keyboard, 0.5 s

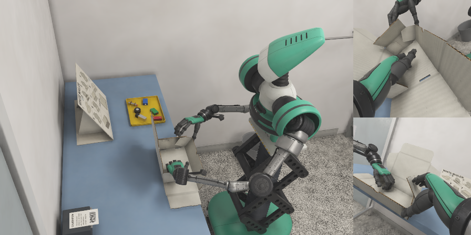R 89 1213 1378, -40 70 -59, -69 -65 -32, 95, tips 15 -8 124, 21 102 125, 4 102 125, -13 103 122, -28 101 104. L 52 1306 1187, -3 97 22, 18 23 -96, 0, tips 64 -96 79, 23 -80 105, 5 -85 111, -14 -78 106, -31 -69 91. Base. Camera 2150, 2 62 79, 100 -3 0

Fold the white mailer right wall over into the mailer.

R> a14 r3 s5 q5 j1 x71 thumb 3 49 -3 index 0 -24 1 middle 0 -12 0 ring 0 -6 0 little 0 -4 2
